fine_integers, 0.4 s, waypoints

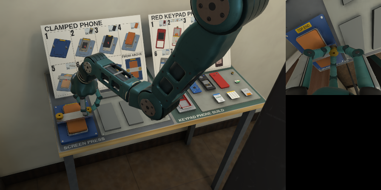R 514 36 45, -6 -1 -100, -97 -24 6, 22, tips 0 -18 153, 18 10 152, -16 9 153. Base. Camera -151 439 818, 51 -54 -67, -68 -73 7
51373,3581,4483,24313,-19110,-652,2169,0,-1834,15274,1751,1011,15203,-1636,944,15269,0,0,0

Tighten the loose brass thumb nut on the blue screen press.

51376,3581,4575,25127,-17994,-614,2334,0,-1940,15274,1853,1012,15204,-1736,945,15269,-10,0,0
